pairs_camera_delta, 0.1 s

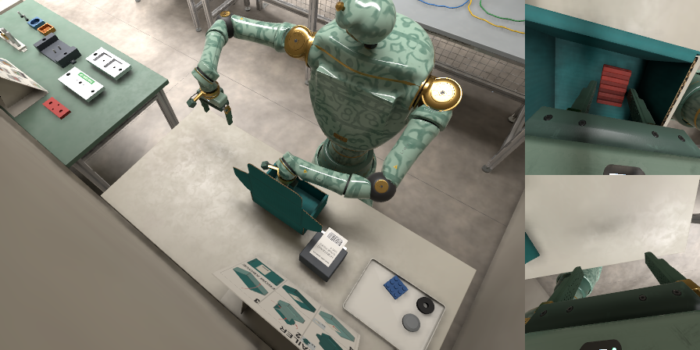R -174 -235 1226, 8 49 87, -81 -48 34, 110. L 80 54 1223, -4 41 91, 62 -71 35, 56. Base. Camera 1919, -8 -49 -87

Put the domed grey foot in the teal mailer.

R: position x=+0 y=+0 z=+0 | L: position x=+1 y=+1 z=+1 rotation rx=+0.0 ry=-0.1 rz=+0.0 | base forward=+0 left=+0 turn_left=+0.0
